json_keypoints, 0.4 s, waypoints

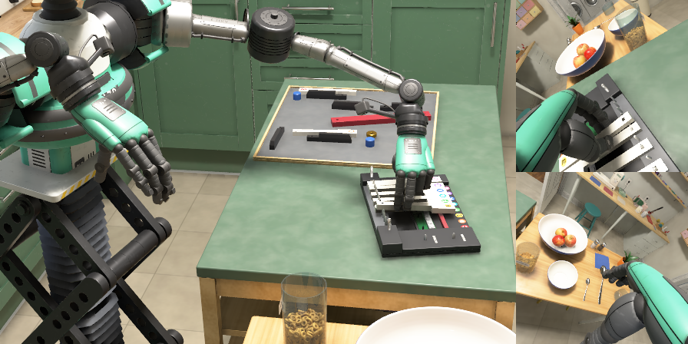R 402 -332 339, 1 0 -100, 100 1 1, 96, tips 15 -12 123, 21 106 124, 4 106 125, -13 107 122, -28 104 102. L 620 254 47, -5 -6 -100, -42 90 -4, 8, tips 15 -34 124, 24 -58 125, 6 -56 125, -10 -43 56, -22 -42 51. Base. Camera 1086 -1215 915, -42 78 -46, 89 45 -4
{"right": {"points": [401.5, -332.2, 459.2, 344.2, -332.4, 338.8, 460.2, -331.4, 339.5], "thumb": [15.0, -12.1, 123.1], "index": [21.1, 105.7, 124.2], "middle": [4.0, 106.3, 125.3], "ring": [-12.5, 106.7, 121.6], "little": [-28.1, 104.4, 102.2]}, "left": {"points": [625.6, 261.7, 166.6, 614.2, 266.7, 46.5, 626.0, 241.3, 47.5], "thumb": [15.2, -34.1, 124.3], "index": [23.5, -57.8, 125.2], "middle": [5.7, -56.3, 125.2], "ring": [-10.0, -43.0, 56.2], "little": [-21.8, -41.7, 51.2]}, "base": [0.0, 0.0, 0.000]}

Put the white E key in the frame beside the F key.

{"right": {"points": [401.8, -332.1, 459.0, 344.5, -332.3, 338.7, 460.5, -331.3, 339.3], "thumb": [14.9, -12.0, 123.1]}, "left": {"points": [625.7, 261.6, 165.3, 614.0, 267.0, 45.1, 626.4, 240.7, 46.2], "thumb": [15.2, -32.9, 124.4], "index": [23.5, -59.0, 125.3], "middle": [5.8, -57.4, 125.2], "ring": [-10.1, -42.8, 56.0], "little": [-21.3, -41.3, 51.4]}, "base": [0.0, -0.1, 0.000]}
